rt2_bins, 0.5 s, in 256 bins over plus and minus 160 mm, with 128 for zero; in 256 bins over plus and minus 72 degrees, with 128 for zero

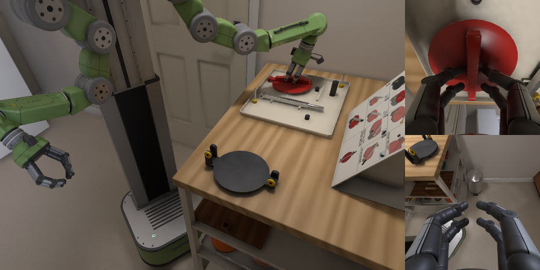R 302 -320 111, 56 43 -71, 56 -83 -6, 13, tips 18 -15 147, 18 15 147, -18 15 146, -18 -15 146. L 184 687 45, -21 -11 -97, 48 -88 0, 31, tips 18 24 147, 18 -23 147, -18 -23 146, -18 25 146. Base. Camera 968 -202 671, -68 35 -64, 51 86 -7

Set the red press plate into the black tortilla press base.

0 128 128 128 128 128 128 227 128 128 128 128 128 128 128 128 128 128 128 128 127 127 125 133 118 128 191 128 128 128 128 128 128 128 128 128 128 128 128 128 128 128
